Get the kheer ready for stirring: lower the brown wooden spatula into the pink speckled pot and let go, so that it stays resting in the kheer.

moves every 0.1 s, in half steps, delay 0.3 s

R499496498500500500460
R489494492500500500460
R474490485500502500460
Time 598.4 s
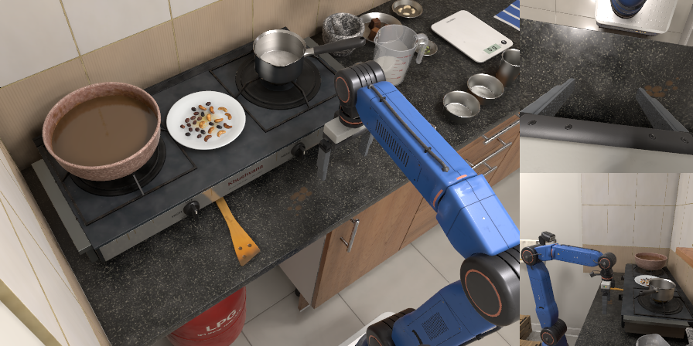C554 R553772456500600500417500444128

R454484477
R434480469500504500500
R419480462501506502460
R411482457499506503460
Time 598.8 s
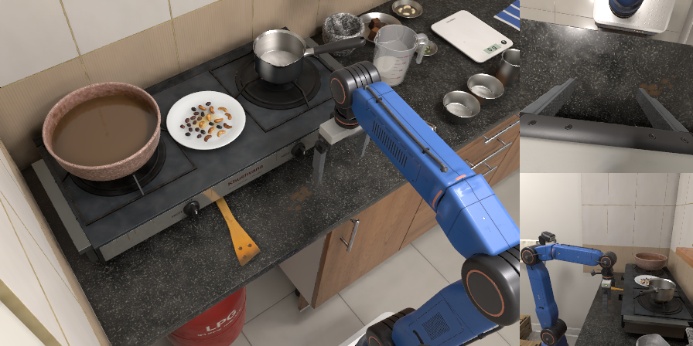C554 R549771454501600500417500445126

R409486456498506501475
R406490455498506501500
R406496455499506503500
R406498455499506503500
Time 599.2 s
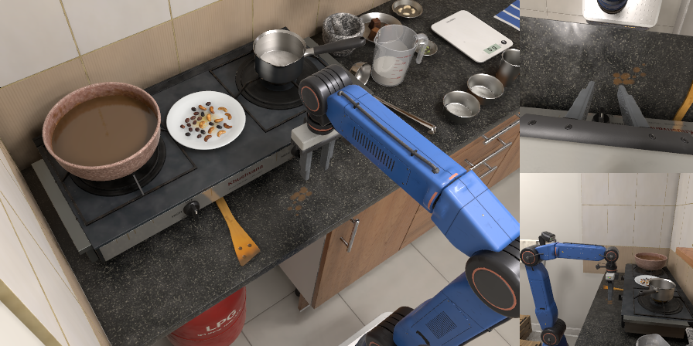C554 R531768446501600500415501448046

R406502455499506503500
R406504455499506503500
R409510456498506501500
R411516457498506501500
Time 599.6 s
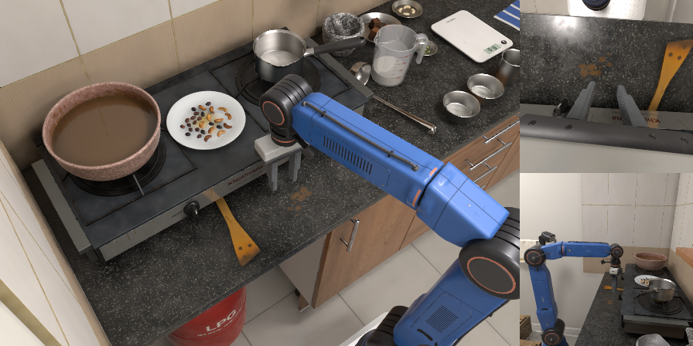C554 R511768437501600500412501452046

R419520462
R430520467499504503500
R446518474499504503500
R458512481
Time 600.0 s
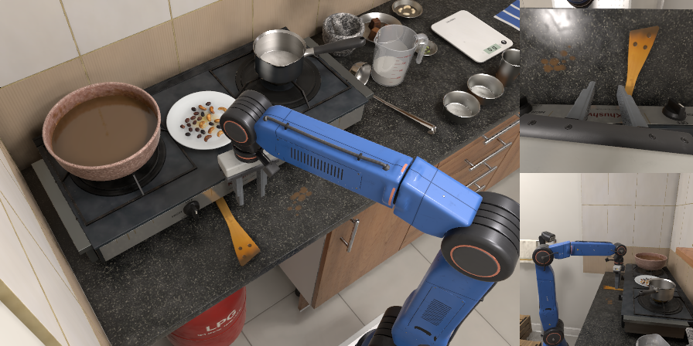C554 R492771428501600500410501456046

R476506488
R490502494498502501500
R498498496
hold
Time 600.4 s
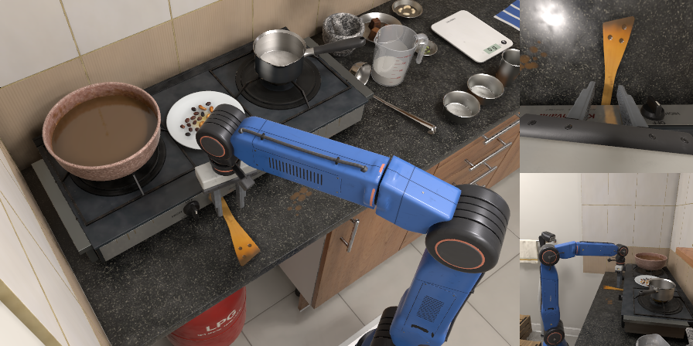C554 R480775423501600500409501458046

hold
hold
R502496499
R504494498
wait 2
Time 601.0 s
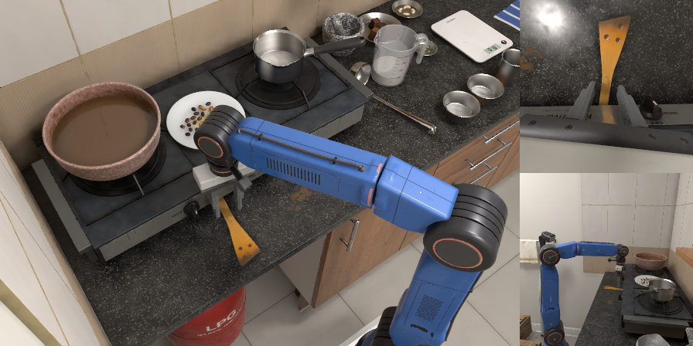C554 R480775423500600499409500458046

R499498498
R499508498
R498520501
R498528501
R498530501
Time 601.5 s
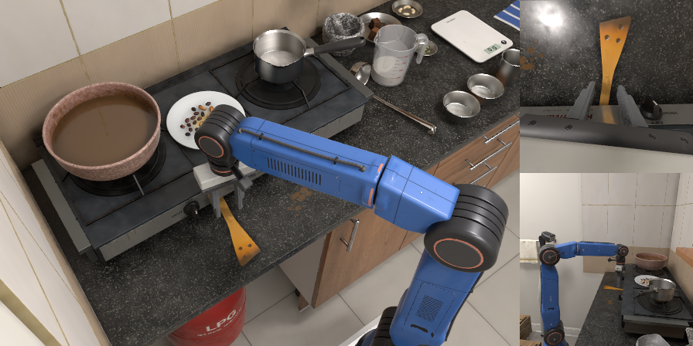C554 R480775423500600499409500458046

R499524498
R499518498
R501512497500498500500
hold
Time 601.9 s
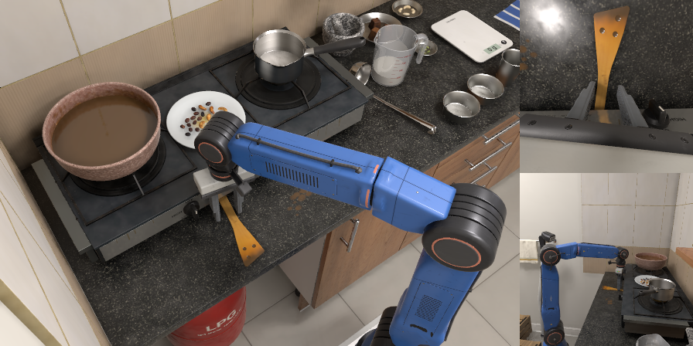C554 R480781423500600499409500458046

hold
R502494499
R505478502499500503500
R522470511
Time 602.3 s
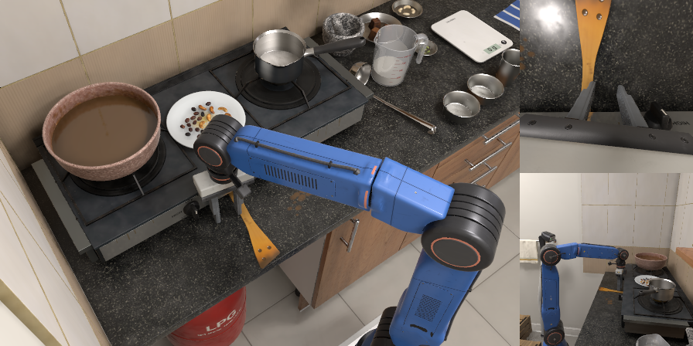C554 R480782423501600500409501458045

R537476519
R541486521
R533492516
R518496509
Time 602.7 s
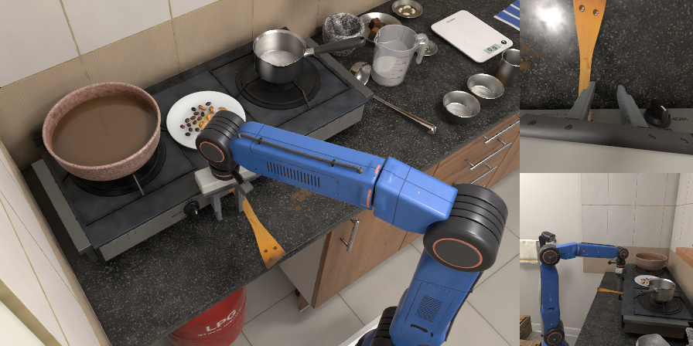C554 R481779424500600500409500458046

R505498502
hold
hold
R510494506
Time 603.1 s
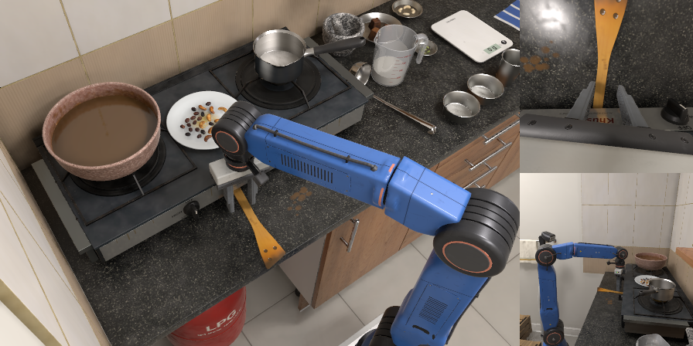C554 R488778428500600500409500458046

R516494514
R512494510
hold
R501496497
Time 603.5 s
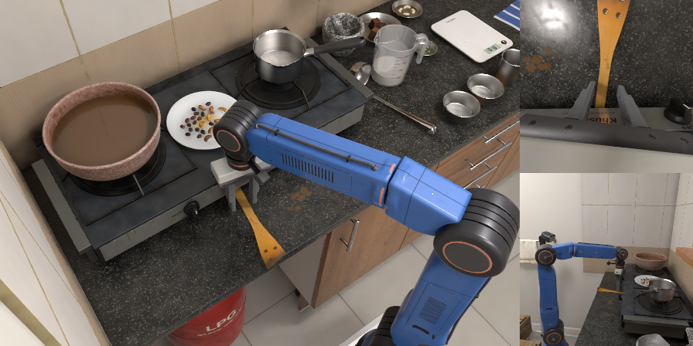C554 R490777429500600500409500458046

hold
R502498499
R502510499
R499522498
R499526498
R501522497
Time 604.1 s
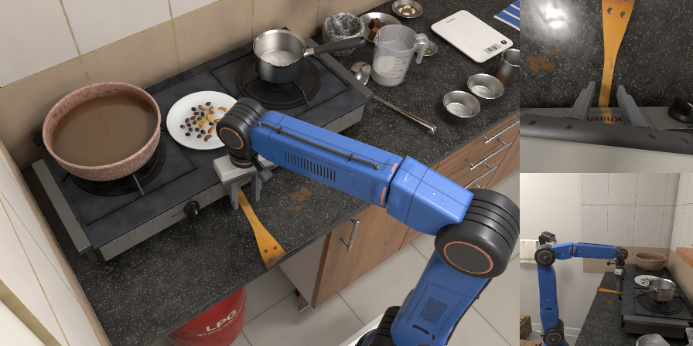C554 R491777430500600500409500458046

R501512497
hold
hold
R499500498500500500460
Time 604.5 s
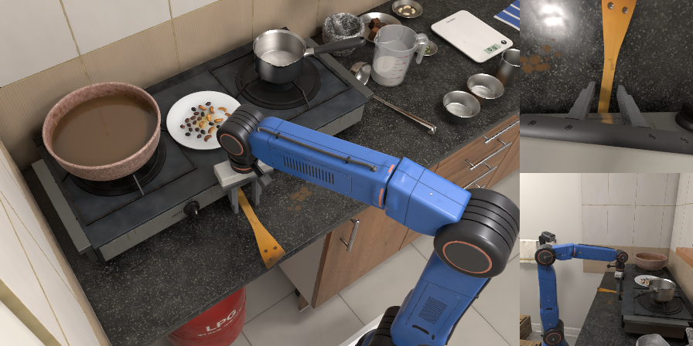C554 R490783430500600500409500458046

R499500498500500500460
R501500497500500500460
hold
R499500498500500500460
hold
R503498496500506500500
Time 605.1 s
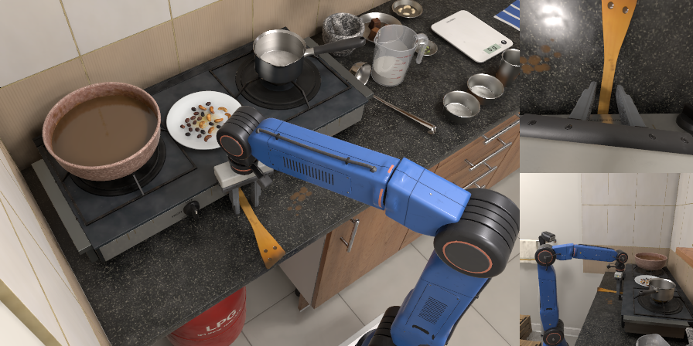C554 R491783430501600500409501458026

R506496490500514500500
R511494483500522500500
R516494478500530500500
R516496475500534500500
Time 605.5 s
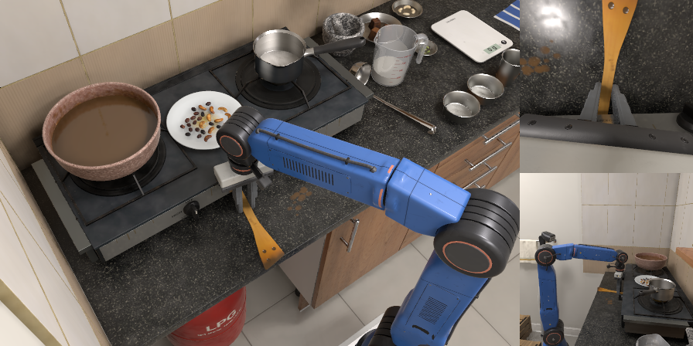C554 R491783430500600500408500461022

R516496475500536500500
R516496475500536500500
R516496475500536500500
R516496475500536500500
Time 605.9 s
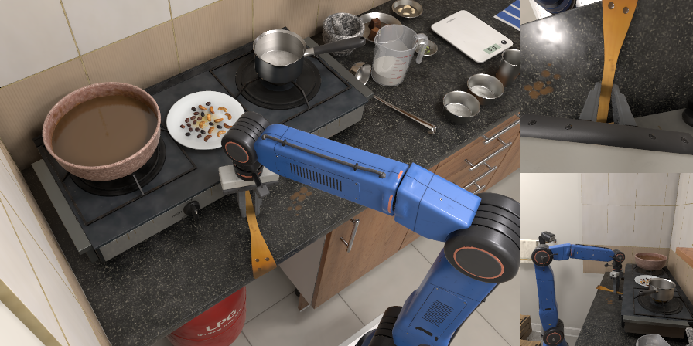C554 R494783425500600500402500482022

R516496475498536501500
R516496475498534501500
R516496475500534500500
R516498475500536500500
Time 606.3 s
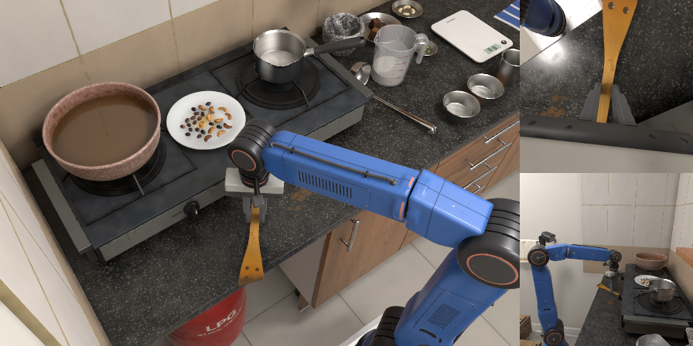C554 R497783420500600500401500510022

R515496474500536500500
R515496474500536500500
R516496475500536500500
R516496475500534500500
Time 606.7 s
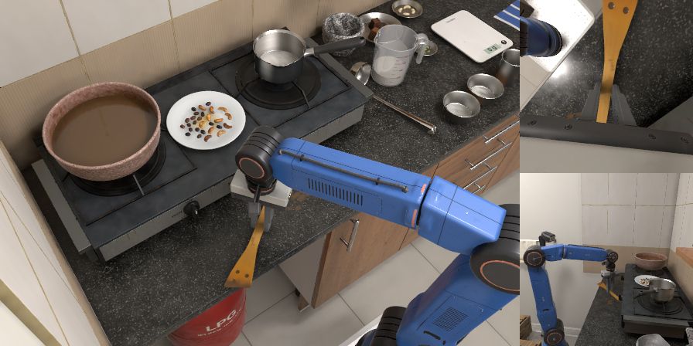C554 R501783415500600500407500536022

R515496476500532500500
R514498479500528500500
R511498483500524500500
R506496490500516500500
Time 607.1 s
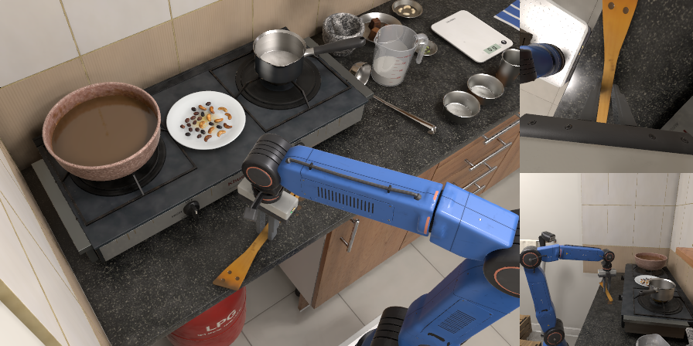C554 R504783410500600500420500559022

R502496495
hold
hold
R502496499500500500526
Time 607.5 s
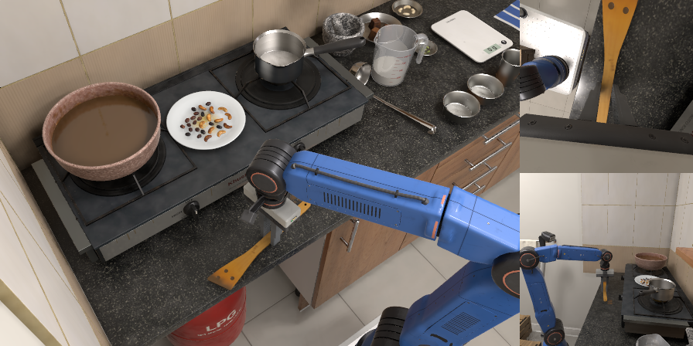C554 R506783408500600500430500571022

hold
hold
R499498498
hold
hold
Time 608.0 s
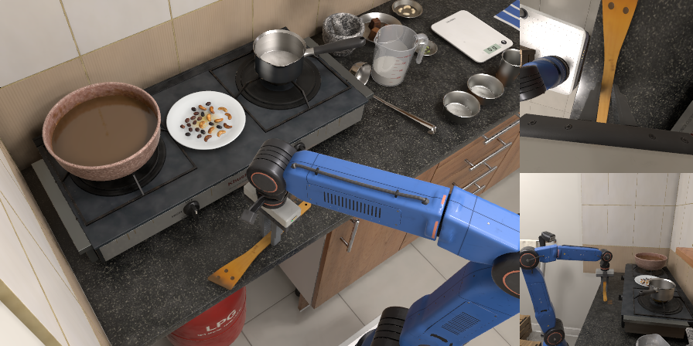C554 R506783407500600500430500571023

R502496499498500501500
R506488503494500506500
R513480511490500510500
R522480520484500517500
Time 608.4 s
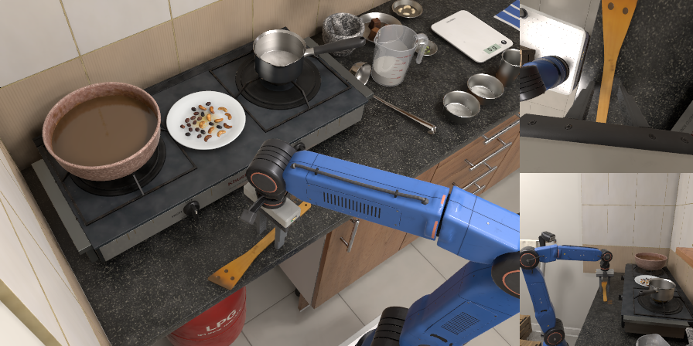C554 R506783408500600500430500571048

R527484526480500522500
R531488529476500524500
R532492531476500524500
R530498527478502523500
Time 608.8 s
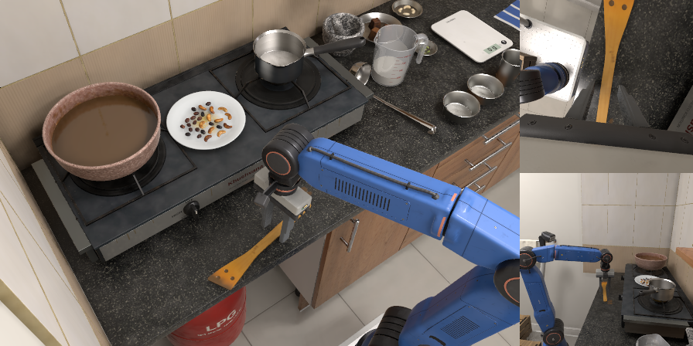C554 R509780411490599490430500571048

R527502524481502519500
R519510519485500515500
R514516513490500510500
R510510506496500505500
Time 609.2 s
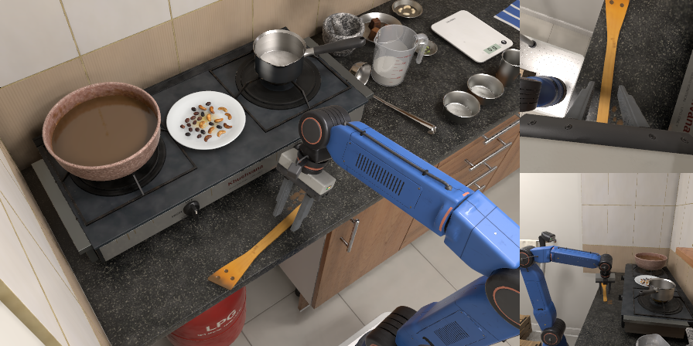C554 R516779418472592473430500572048

hold
hold
R499500498502500499460
R501500497502500499460
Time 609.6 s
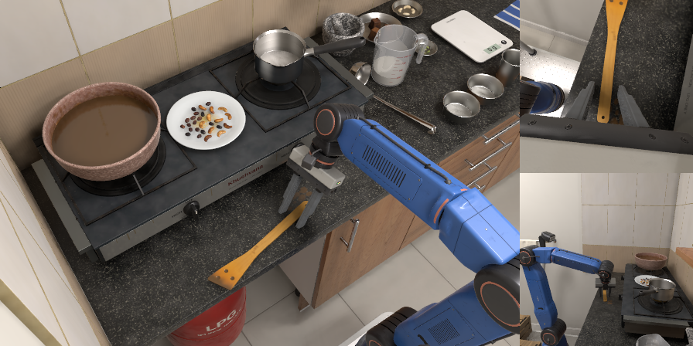C554 R519782420466588467430500572048

R501500497502500499460
hold
R499498498500500500463
hold
R499496498
R498480496
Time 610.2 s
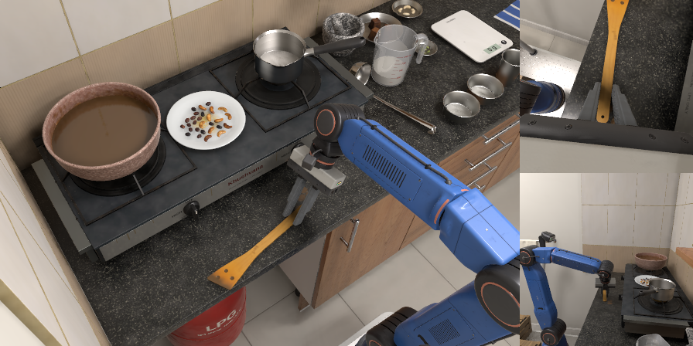C554 R519782420466588467430500572023

R499456494
R497430490
R496410488
R493398488500500500500
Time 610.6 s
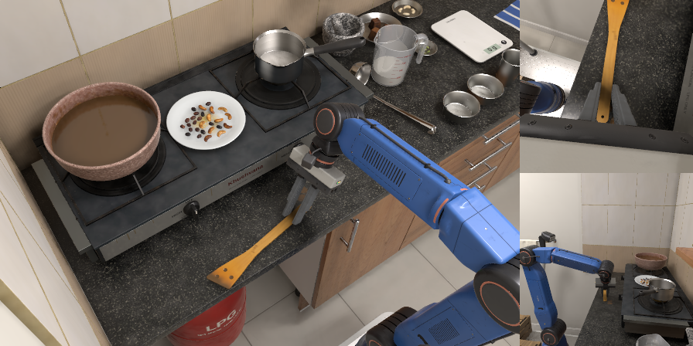C554 R519780420466588467430500572023

R487394489500504500500
R476394493500510500500
R463396495498514501500
R449404498498520501500
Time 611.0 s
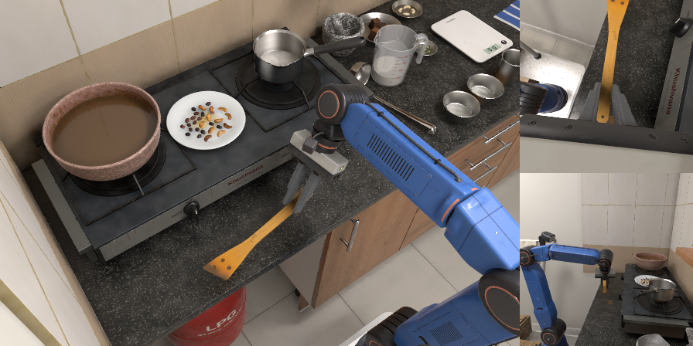C554 R518763419466588467430500572023

R436408500498526501500
R430412501499530503500
R428414502499532503500
R428414504499534503500
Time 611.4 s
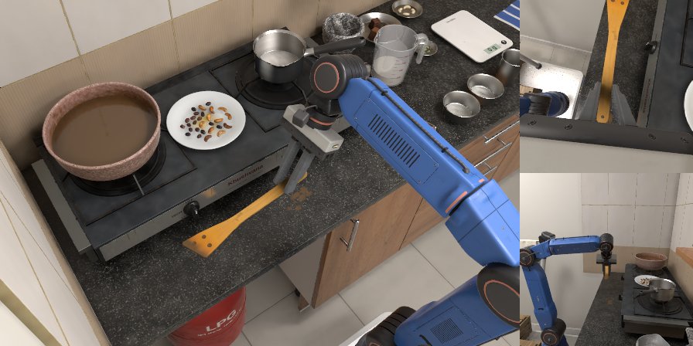C554 R510741418464589471438500579023

R423418509499532503500
R419428514499534503500
R413440524500534500500
R407458538500534500500
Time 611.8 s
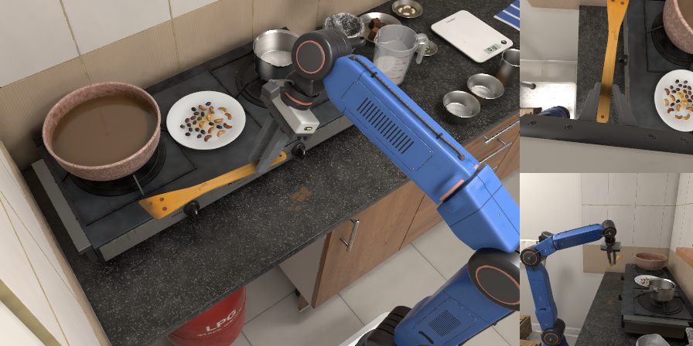C554 R495723419458589480458501591023

R404476549500534500500
R406490552500532500500
R409498555502532499500
R420500549502528499500
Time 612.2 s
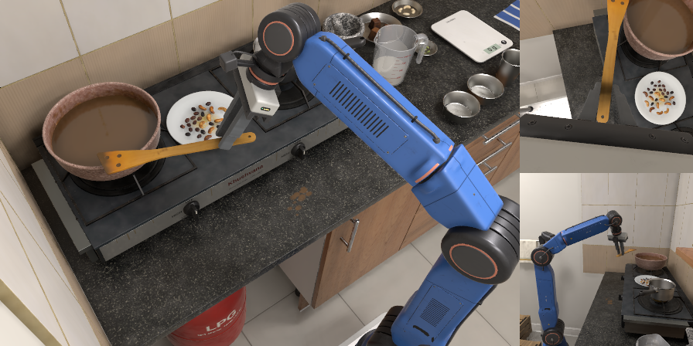C554 R477710425456589492482501598023

R432500543500524500500
R447498533501518502500
R463498524501512502500
R482496512
